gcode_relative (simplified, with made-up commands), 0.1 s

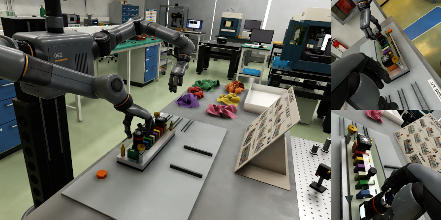R 500 -65 122, 0 -1 -100, 62 79 -1, 45, tips 17 16 123, 26 78 124, 6 78 125, -13 40 67. L 466 319 189, 0 0 -100, -18 98 0, 38, tips 17 -19 123, 26 -74 124, 6 -74 125, -13 -40 67. Base. Camera 888 -691 545, -38 83 -40, 89 44 7

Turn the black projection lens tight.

T1 G91 G1 X0.3 Y0.0 Z0.0 A0.0 B0.0 C6.7 S45.5
